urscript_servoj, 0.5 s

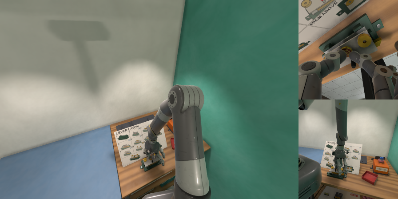R joints 9 34 18 128 -19 33 120, 426 65 78, -15 6 -99, -38 -92 0, 4, tips 0 -16 176, 30 98 174, 0 12 178, -30 98 174. Torso joints 816. Base. Camera 28 143 905, 82 -13 -56, -15 -99 0
servoj([0.1643, 0.5891, 0.3074, 2.2330, -0.3339, 0.5733, 2.0936])
rq_move(248)
set_thumb([0.000, -0.016, 0.176])
set_index([0.030, 0.098, 0.174])
set_middle([0.000, 0.012, 0.178])
set_ring([-0.030, 0.098, 0.174])
set_torso([0.816])
set_base([0.000, 0.000, 0.0000])

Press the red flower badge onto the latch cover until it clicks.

servoj([0.1606, 0.5932, 0.3048, 2.2333, -0.3351, 0.5696, 2.0965])
rq_move(215)
set_thumb([0.000, -0.026, 0.176])
set_index([0.030, 0.125, 0.157])
set_middle([0.000, 0.022, 0.178])
set_ring([-0.030, 0.125, 0.157])
set_base([0.000, 0.000, -0.0003])
